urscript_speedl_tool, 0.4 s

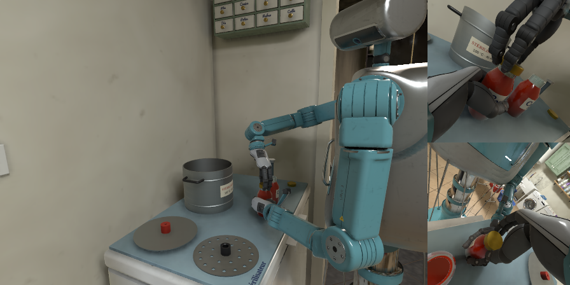R 185 364 957, 0 100 0, 6 0 -100, 50, tips 15 14 124, 24 79 125, 6 79 125. L 204 448 982, 47 28 84, 87 0 -49, 21, tips 16 -29 122, 21 -68 123, 4 -63 123. Base. Camera 504, -1 19 98, 100 4 0

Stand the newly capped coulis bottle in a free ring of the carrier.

speedl(in_tool([0.003, 0.000, -0.001, -0.02, 0.00, -1.80]), a=5) # right
rq_move(121) # right
set_thumb([0.000, 0.000, 0.000]) # right
set_index([0.000, 0.000, 0.000]) # right
set_middle([0.000, 0.000, 0.000]) # right
speedl(in_tool([0.000, 0.000, 0.000, 0.00, 0.00, 0.00]), a=5) # left
rq_move(238) # left
set_thumb([0.000, 0.000, 0.000]) # left
set_index([0.000, 0.000, 0.000]) # left
set_middle([0.000, 0.000, 0.000]) # left
set_base([0.000, 0.000, 0.000])
